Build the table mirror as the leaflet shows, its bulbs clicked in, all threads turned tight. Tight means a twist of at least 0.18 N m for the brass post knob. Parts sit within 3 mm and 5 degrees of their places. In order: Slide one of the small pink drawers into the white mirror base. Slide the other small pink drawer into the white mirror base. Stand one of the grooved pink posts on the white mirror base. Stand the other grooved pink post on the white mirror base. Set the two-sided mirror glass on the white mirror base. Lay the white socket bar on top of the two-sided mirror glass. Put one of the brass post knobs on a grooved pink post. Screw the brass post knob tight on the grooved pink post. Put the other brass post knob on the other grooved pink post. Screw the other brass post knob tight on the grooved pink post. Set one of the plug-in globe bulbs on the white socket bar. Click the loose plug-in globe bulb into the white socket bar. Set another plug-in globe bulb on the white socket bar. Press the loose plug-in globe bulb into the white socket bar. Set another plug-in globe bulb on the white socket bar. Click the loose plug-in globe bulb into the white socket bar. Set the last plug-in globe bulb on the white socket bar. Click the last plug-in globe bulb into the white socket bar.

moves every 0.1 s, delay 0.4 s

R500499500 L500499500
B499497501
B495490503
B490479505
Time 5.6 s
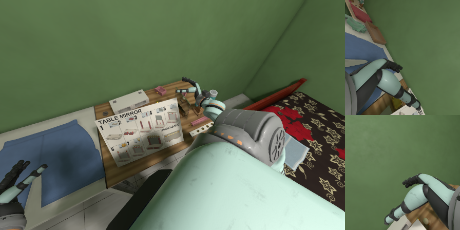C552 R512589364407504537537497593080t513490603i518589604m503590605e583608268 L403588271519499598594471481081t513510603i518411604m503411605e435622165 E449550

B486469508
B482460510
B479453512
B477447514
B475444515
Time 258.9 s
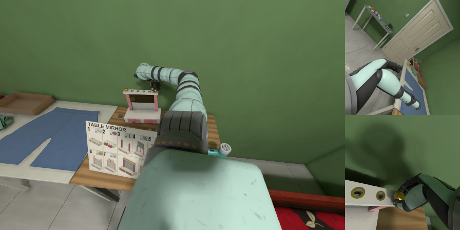C546 R474618428500600499571501570019t514523604i518556605m503555605e510565362 L394591220470499595591471529081t513510603i518411604m503411605e474625142 E420545

R502498498500505500500t501514496i499493498
R502498498t502512497
Rt502514496
Rt502511497i499494498
R501498499500499500500t500504499i500498499m500499499
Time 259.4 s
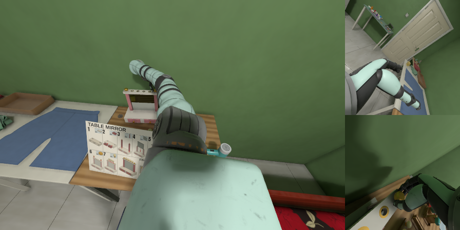C546 R474618428500600499598500522020t512523604i518555605m504556605e493568361 L394591220470499595591471529081t513510603i518411604m503411605e474625142 E420545

R501498499500498500500t500499500i500501500m500501500
R502498498501495500500t500499500i500501500m500501500
R502498498501489500500t500498500i500502500m500502500
R502498499500473501500t500498500i500502500m500503500
R501498499500457501500m500502500e552490503
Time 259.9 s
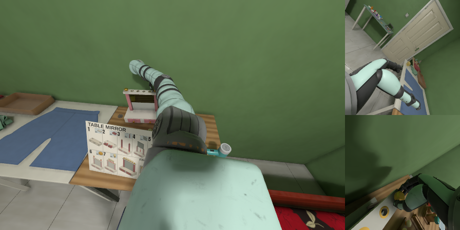C546 R474618428500600499597500523022t512522604i518557605m504557605e493568361 L394591220470499595591471529081t513510603i518411604m503411605e474625142 E420545

R501497498500450500500t499499500
R501497498500448500500
R500497498499448501500t500499500e544487494
R499498499499448501500
R500498500500448501500
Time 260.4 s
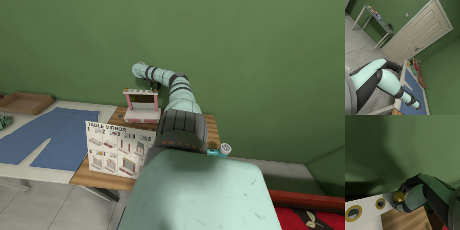C546 R474618428501600500568499573027t512519604i518559605m504559605e514564361 L394590220470499595591471529081t513510603i518411604m503411605e474625142 E420545

R500497500501447501500
R501497500501448501500
R502497500500448501500
R501498500500448501500
R500498500501450501500
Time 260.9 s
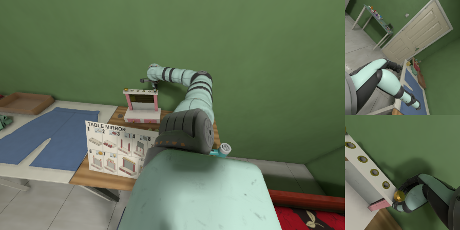C546 R474618427501600499476501597028t512518604i518559605m504559605e534563356 L394590220470499595591471529081t513510603i518411604m503411605e474625142 E420545

R499499499501459501500
R499498498501470501500
R500498498501484500500m500501500
Ri499500500
R501498498500499499500
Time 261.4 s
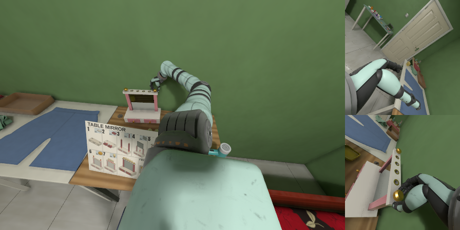C546 R474618428500600500408500540028t512518604i518560605m504559605e530573356 L394590220470499595591471529081t513510603i518411604m503411605e473625142 E420545

Ri500501500
R500498499t501500500
R500498500t501503500i500498500m500498500
R500498500500501500500t501505500i500496500m500496500
R500497500500502500500t500505500
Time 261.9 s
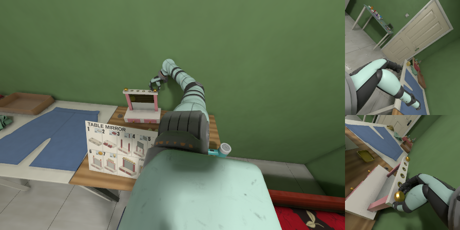C546 R474618428500600501403500526029t512518604i518560605m504560605e526573357 L394590220470499595591471529081t513510603i518411604m503411605e474625142 E420545

R500497499500505500500t500501500i500501500m500501500
R500497499500511500500t500506498i500497499m500501500
R501498499500527500500t501513496i499492498m500498499
R501498499500543500500t502517495i499489497m500495499
R501497498500550500500
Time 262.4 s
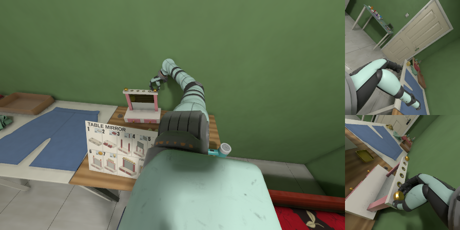C546 R474618428500600500405500530023t513521605i518558605m504557605e527573357 L394590220470499595591471529081t513510603i518411604m503411605e474625142 E420545

R500498498500551501500t503516495i500488497m500495499e506471502
R499498498500551501500i500487497 Le501499501
R499498499500552500500
R499499500500553500500
R499498500500553500500
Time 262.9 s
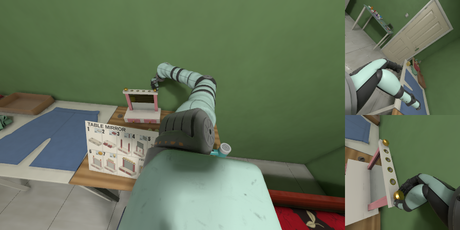C546 R474618428501600499452501588019t512525604i518558605m504556605e536563356 L394591220470499595591471529081t513510603i518411604m503411605e474625142 E420545

R500498500500553500500
R501498501500553500500
R501498500500553499500
R501498499500550499500t504515496i498490497m500498499
R500498498500540500500t504514496
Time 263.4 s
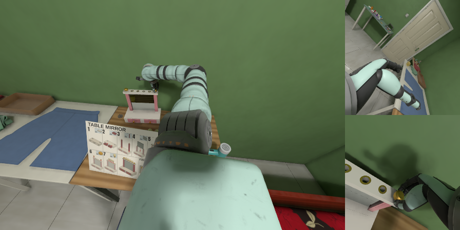C546 R474618428499600500547501588019t511524604i519557605m504555604e520557361 L394591220470499595591471529081t513510603i518411604m503411605e474625143 E420545

R500498497500529500500t504513496i499491497m500499499
R501498497500516500500
Rt504514496
Rt504516496i499489497
Rt503517495i499488497m500498500
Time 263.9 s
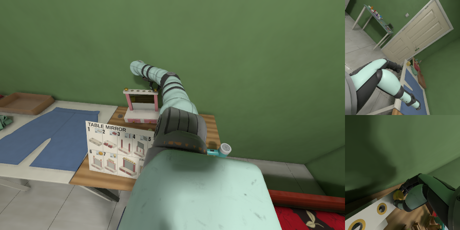C546 R474618428500600500597500526019t512524604i518557605m503555604e496567361 L394591220470499595591471529081t513510603i518411604m503411605e474625142 E420545

Rt503518494i499487496m500496499
hold
Rt502509498i499493499m500498500
R501498499500499500500t500499500i499500500m500501500
R501498499500497500500i500501500m500502500
R501498499500494500500t500499500i500502500m500502500
R501498499500482500500t500498500i500502500m500503500
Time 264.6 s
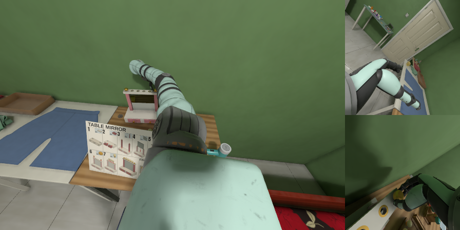C546 R474618428500600500598500522018t513524604i518557605m503554604e494567361 L394591220470499595591471529081t513510603i518411604m503411605e474625142 E420545

R502498499500465500500i500502500
R502498499500453500500i500501500
R502497498500448501500i500499500e550472499
R501497497499447501500
R500498498499447501500e540484493 Le500501501
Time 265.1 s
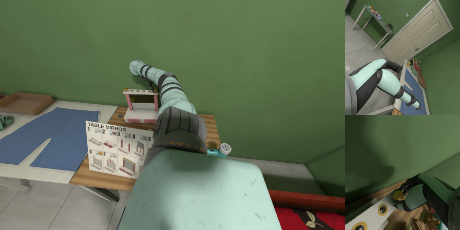C546 R474618428500600500591500542025t512521604i518560605m503558605e505564362 L394591220470499595591471529081t513510603i518411604m503411605e474625142 E420545

R499499499500447501500
R500498500500448501500t500499500i500501500
R501497500500448501500m500501500
R502497500501448501500
R502497500501448501500m500501501
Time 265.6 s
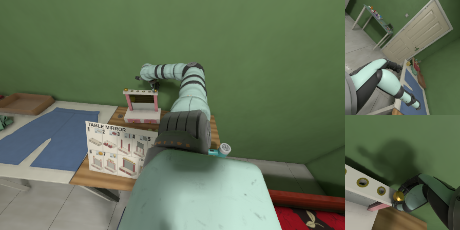C546 R474618428500600499515501599026t513520604i518559605m503558604e528554359 L394591220470499595591471529081t513510603i518411604m503411605e474625142 E420545

R501498501501449501500
R499499500501454501500
R498499498500464501500
R499498498500477500500
R500498498501490500500
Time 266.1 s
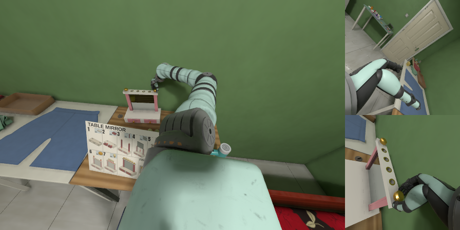C546 R474618428501600499426501567028t512519604i518560605m503560605e534568356 L394591220470499595591471529081t513510603i518411604m503411605e474625142 E420545

hold
hold
hold
hold
hold
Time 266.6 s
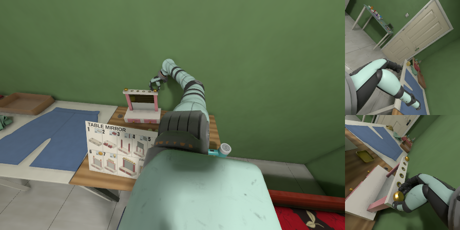C546 R474618428499600500403499526028t512519604i518560605m503560605e526572357 L394591220470499595591471529081t513510603i518411604m503411605e474625142 E420545

R501499500
R501498500500500499500
R501498499
hold
hold
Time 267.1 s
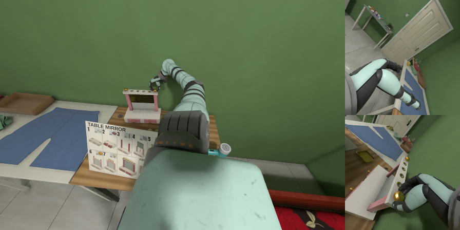C546 R474618428500600500404500526028t512519604i518560605m503560605e526572358 L394591220470499595591471529081t513510603i518411604m503411605e474625142 E420545

R500498498500501501500t500503500i500497500m500497500
R500498497500502501500i499498500m500499500
R500498498500505500500t501509499i499494499m501497499
R500498499500510500500t500503500i500497500m500497500
R500498499500527500500t501505499i500495499m500497499
R501498499500543500500t501512497i500490498m500496499
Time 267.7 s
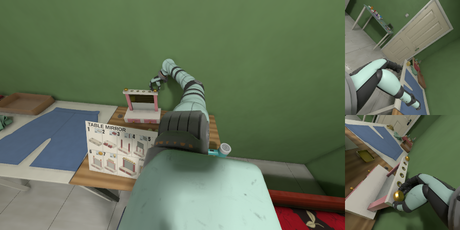C546 R474618428500600500404500527026t513520604i518559605m503558605e526572357 L394591220470499595591471529081t513510603i518411604m503411605e474625142 E420545

R501498498501549500500t502518494i499487496m500495498
R500498497501549500500e503463503
R499498498500550501500t503516495i499486496m500494498
R499498499500552501500t503515496i499487496
R499499499500552500500t504514496i499488497m501495499
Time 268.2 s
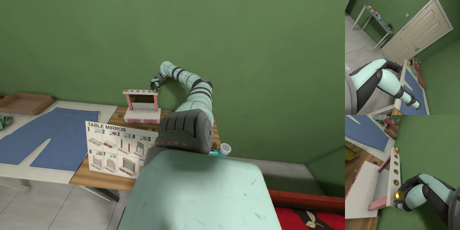C546 R474618428501600500429501570020t512524604i518557606m503556605e536562356 L394591220470499595591471529081t513510603i518411604m503411605e474625142 E420545

R500498500500553500500t503513496i499489497m501497499
R501497501501553500500t503511497i499491498
R501498501500553500500t503510498m500498500
R501498500500553500500t502510498i499492498
R500498498500550499500t502509498i499493498m500499500
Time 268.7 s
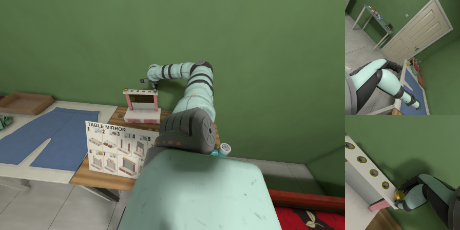C546 R474618428500600500516500599019t512524604i518557605m503554605e523550360 L394591220470499595591471529081t513510603i518411604m503411605e474625143 E420545

R500498497500541499500t502508498i500495499m500501500
R500498497500530500500t502506499i500496499
R500498497500517500500t502505499i500496499
hold
Rt502506499
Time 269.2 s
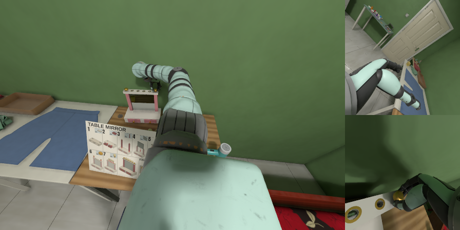C546 R474618428500600500591500542020t512522605i518556605m503554605e500564362 L394591220470499595591471529081t513510603i518411604m503411605e474625142 E420545

Rt502507499i499495499m500499500
hold
Rt502507498
Rt502506499
R502498498t501504499i500496499
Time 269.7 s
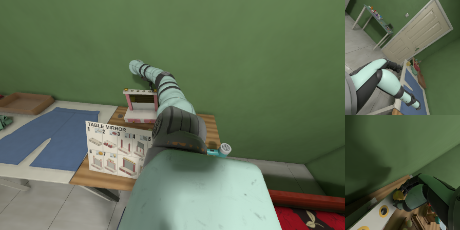C546 R474618428500600500598500522021t513522605i518557606m503555605e494566361 L394591220470499595591471529081t513510603i518411604m503411605e474625142 E420545

hold
hold
Rt501506499
Rt502507499i499495499
Rt501504499i500497499
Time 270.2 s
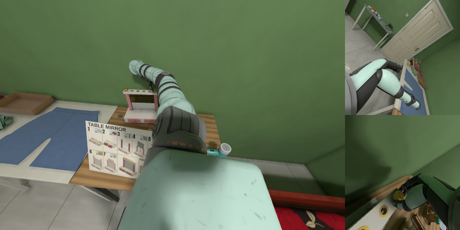C546 R474618428500600500598500522021t513522605i518557606m503555605e494565362 L394591220470499595591471529081t513510603i518411604m503411605e474625142 E420545

Rt500501500i500499500
R501498499500498500500t500499500i500501500m500501500
R501498499500494500500t500498500i500502500m500502500
R502498499500483500500t500498500i500503500m500503500
R502497499500466500500t500497500i500503500m500504500
R502497499500454501500
R502497498500450501500e546468498 Le500500502
R501497498500449500500m500501500
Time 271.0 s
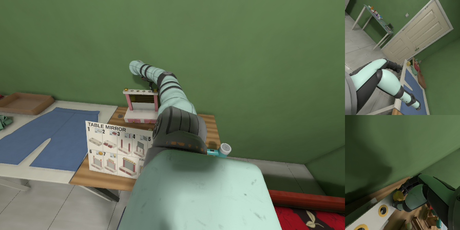C546 R474618428501600500594499534025t512520605i518559606m503557605e500564362 L394591220470499595591471529081t513510603i518411604m503411605e474625142 E420545

R499498498500448500500m500501500e533471493
R497499498499447501500t500501500e535491492
R499497499499448501500
R502496501500449501500i500499500
R502497501501451502500
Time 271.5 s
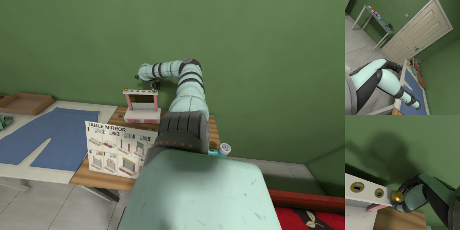C546 R474618427501600500528499596030t512517605i518561606m503560605e522548360 L394591220470499595591471529081t513510603i518411604m503411605e474625142 E420545

R502498501501451501500
R502497501500450501500
R500498500500453501500
R499499499501462501500
R499499498501474501500
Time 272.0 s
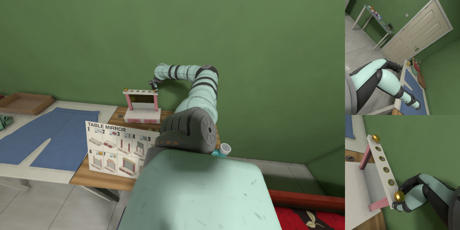C546 R474618427501600500437501578029t512518605i518560606m503560605e536559356 L394591220470499595591471529081t513510603i518411604m503411605e474625142 E420545

R499498498500488500500
hold
hold
hold
Rt500505500i500495500m500495500
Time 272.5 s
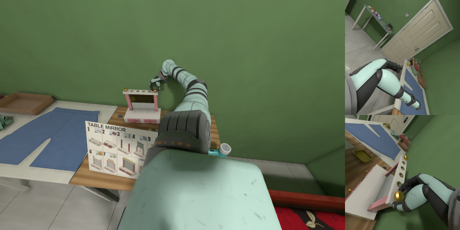C546 R474618427499600500404499529029t512518605i518560606m503560605e528570357 L394591220470499595591471529081t513510603i518411604m503411605e474625142 E420545

R500499500501502499500t501505499i500496499m500499499
R500499500501505499500t501511498i500493498m500497499
R501498499500511500500t501515496i499490497m500496499
R502498500500529500500t501516495i499489497m500495499
R501498500500546499500
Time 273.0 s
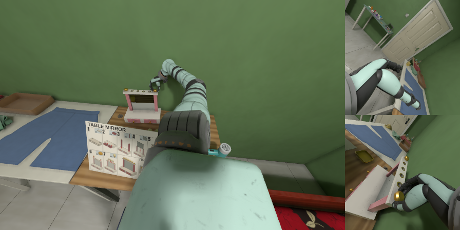C546 R474618428500600500405500530023t513521605i518558606m503558605e527570357 L394591220470499595591471529081t513510603i518411604m503411605e474625142 E420545

R501498498501550500500t503516495i499487496m501494498
R500498497501549501500i499486496e495459504
R500499497500550500500e483475506
R500499499500554500500t502516495
R500499500500556500500
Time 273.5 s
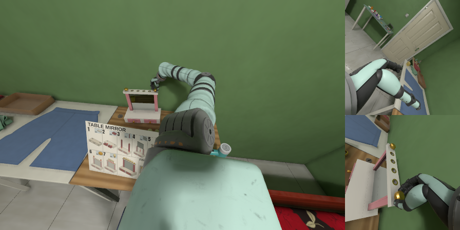C546 R474618428501600500439501579019t512525604i518557605m503557605e535557356 L394591220470499595591471529081t513510603i518411604m503411605e474625142 E420545

R502498501501554500500e463504509
R503497501501554500500t502516495i499488497m500496499
R502498500500555500500
R501498498500553500500t501515495i499490497m500497499
R500498497500542499500t501514496i499491497m500498499
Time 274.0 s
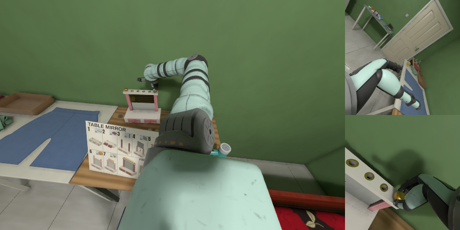C546 R474618428501600499534500594019t513524604i518556605m504556604e520549361 L394591220470499595591471529081t513510603i518411604m503411605e474625143 E420545

R501498497500529499500t501513497i499492498
R501498497500514499500i500493498m500499499
hold
R502498498501500500500t502512496
Rt502511497i499493498
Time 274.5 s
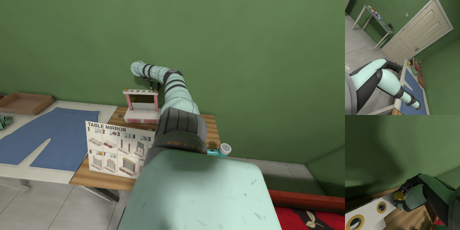C546 R474618428500600499593501536020t512523604i518555605m503555604e500564362 L394591220470499595591471529081t513510603i518411604m503411605e475625142 E420545

R501498499500500500500
Rt503514496i499492498m500497500
Rt503516495i499491497m500497499
Rt502511497i499494498m500498499
Rt500502500i500498500m500500499
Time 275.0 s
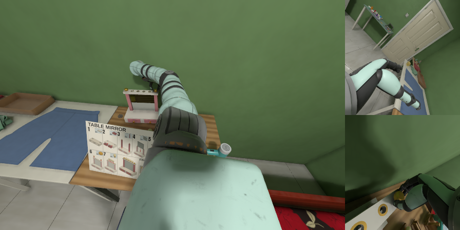C546 R474618428500600499595500533020t512523604i518556605m503556604e498564362 L394591220470499595591471529081t513510603i518411604m503411605e474625142 E420545

R502498499500498500500t500499500i500501500m500501500
R502498499500495500500t500498500i500501500m500502500
R502498499500486501500t500498500i500502500m500503500
R502498500501467501500i500502500
R502497499501451500500t500499500i500502500m500501500
R502497498500447500500m500499500
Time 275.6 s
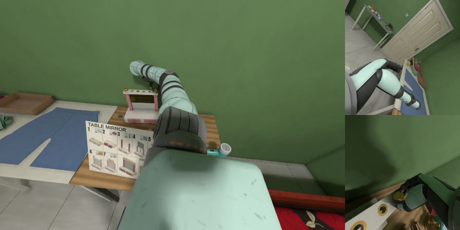C546 R474618428501600499593500536023t512521604i518557605m503557604e499564362 L394591220470499595591471529081t513510603i518411604m503411605e474625142 E420545

R501497497499448500500e531461494
R498498497499449501500e527473493
R497499498499449501500
R499498499500450501500m500501501
R501496500501451501500
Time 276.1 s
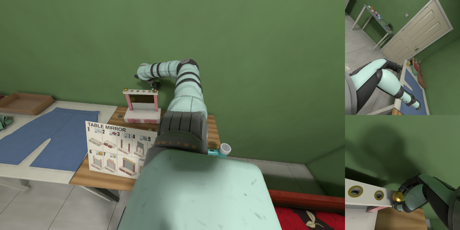C546 R475618428501600500536500593027t512519605i518559605m503558604e519547361 L394591220470499595591471529081t513510603i518411604m503411605e474625142 E420545

R502496501501451501500i500501500m500501501e524536494
R502497501500452501500m500501500e513553493
R501499499500453501500
R499500498500458501500
R498499499501466500500
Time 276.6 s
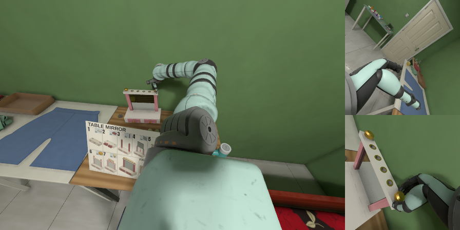C546 R474618428502600500446501584028t512519605i518559605m503559605e535554357 L394591220470499595591471529081t513510603i518411604m503411605e474625142 E420545

R499498498501479500500
R500498498
hold
hold
Rt500502500i500499500m500499500
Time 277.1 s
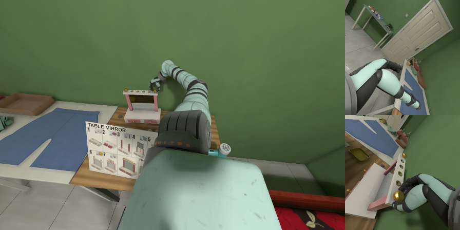C546 R474619428500600500405500531028t512519605i518560605m503560605e528571357 L394591220470499595591471529081t513510603i518411604m503411605e474625142 E420545

R501498500500502500500t500505500i500495500m500496500
R500497500500505500500
R500497499500511500500t500502500i499499500m501500500
R501498499500529499500t501507498i499497499m501500500
R502498499500546499500t502514496i499492498m500498499
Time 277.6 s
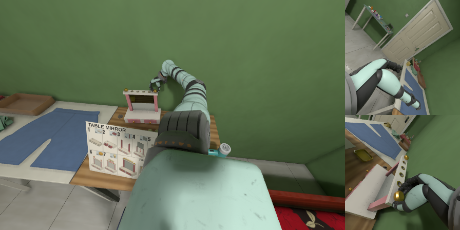C546 R474619428500600500405500532025t512521605i518559605m503559605e527571357 L394591220470499595591471529081t513510603i518411604m503411605e474625142 E420545

R501498497501550501500t503518494i500489496m500495498
R499498497500549501500t502515495i500488496e495463504
R498498498499550501500t503516495i499486496m500496499e484480506
R498499499500555500500
R499498500501557500500
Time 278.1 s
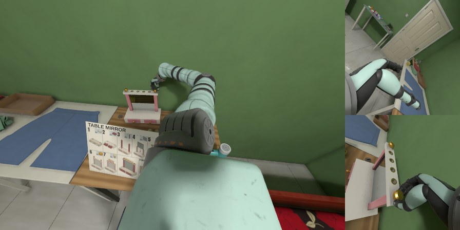C546 R474619428501600500440501580019t512525604i518558605m503555604e535558356 L394591220470499595591471529081t513510603i518411604m503411605e474625142 E420545

R501497501501556500500t505516495e460502510
R501497502500555500500
R501498501500556500500
R500498498500553499500t504515496m500499500
R499498497499542499500t503515496i499489497
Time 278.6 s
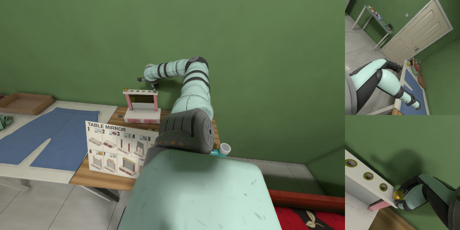C546 R474618428500600500536501593018t511525604i518558605m503554604e521550361 L394591220470499595591471529081t513510603i518411604m503411605e474625143 E420545

R499498496499528499500t503514496i499491498
R500498496500513499500t503512497i499492498m500501500
Rt503510497i500492498
Rt503508498i500493498
Rt502507498
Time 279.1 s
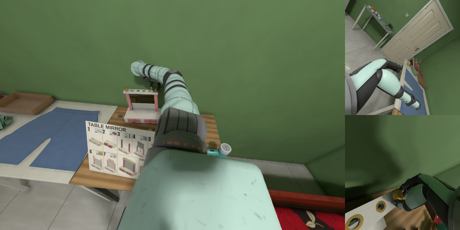C546 R474618428500600499594501534018t512525604i518558605m503553604e499564362 L394591220470499595591471529081t513510603i518411604m503411605e475625142 E420545

R501498499t501504499i499496499
Rt500501500i500499500
R501498499500498500500t500499500i500501500m500501500
R501498499500494500500t500499500i500502500m500502500
R501498499500485501500t500498500i500502500m500503500
R502498500501468501500t500498500i500503500m500503500
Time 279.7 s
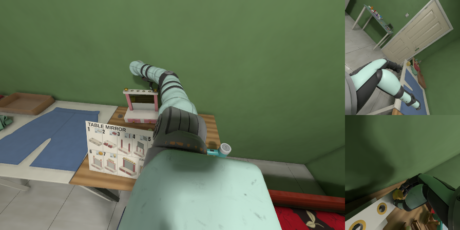C546 R474618428500600499595500532019t512524604i518558605m503554604e498565362 L394591220470499595591471529081t513510603i518411604m503411605e474625142 E420545

R503498499500454500500t500498500i500501500
R503497498500448500500e543464497 Le499500501
R501497498500447501500i500499500
R498498498499446501500e530474493
R497498498499446500500
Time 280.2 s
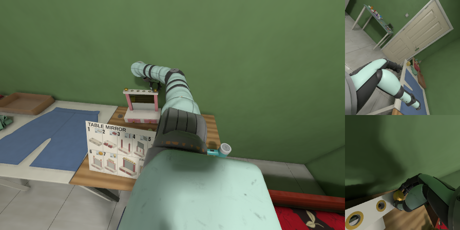C546 R475618428500600500578500563026t512520604i518561605m503557604e512557362 L394591220470499595591471529081t513510603i518411604m503411605e475625142 E420545

R500497499500447501500t500499500m500501501
R502497500501451501500
R502497501501462501500m500501501
R501498501501474501500m500501500
R500498499500487501500t501499500
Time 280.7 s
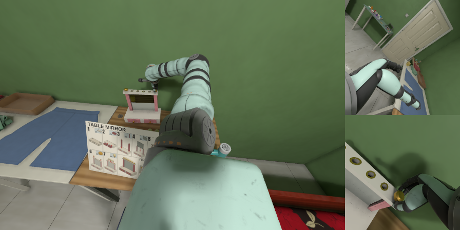C546 R474618428501600499488502599027t512520604i518561605m503558604e531549358 L394591220470499595591471529081t513510603i518411604m503411605e474625143 E420545

hold
hold
hold
R501499499501501500500t500504500i499495500m500496500
R500499499501502500500t500505500
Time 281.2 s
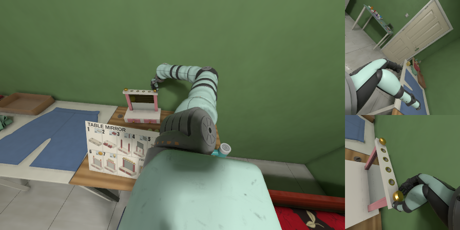C546 R474618428500600500440500580029t512519604i518561605m503560605e536557356 L394591220470499595591471529081t513510603i518411604m503411605e474625142 E420545

R500499499500505500500t500501500i500499500m501500500
R500499499500510500500t500505499i500497499m501500500
R500499498500525500500t501512497i500492498m500498499e492485503
R499498498499540500500t502518494i499488496m500494498e485486505
R499498499500548500500t503516495
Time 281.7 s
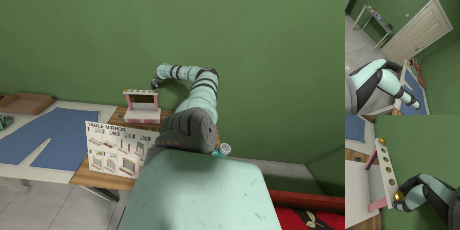C546 R474618428500600500442500581023t513521604i518558606m503557605e535556356 L394591220470499595591471529081t513510603i518411604m503411605e474625142 E420545

R499499499500552499500t503516495i499487496m500495499
R500498500500554499500e462501508
R502497501501554500500t504516495
R501497500501554500500
R500498499500554499500
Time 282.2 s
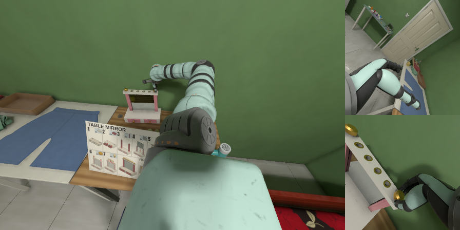C546 R474619428500600499503501600019t511524604i518557605m504555604e524548360 L394591220470499595591471529081t513510603i518411604m503411605e474625143 E420545

R500498498499547499500
R500497497500535499500t503516495i499489497m500498499
R500497497501521499500t503515495m500499499
Rt503512497i500491498
R501498498500502500500t502508498i500492498m501500500
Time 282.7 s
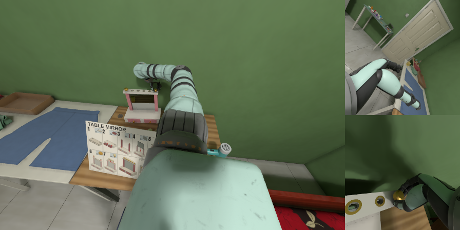C546 R475618428500600500582500557019t512523604i518556605m503554604e508560362 L394591220470499595591471529081t513510603i518411604m503411605e474625143 E420545

hold
Rm500499500
Ri499492498
Rt501504499i500496499m500499500
R501498498500499500500t500499500i500501500m501500500
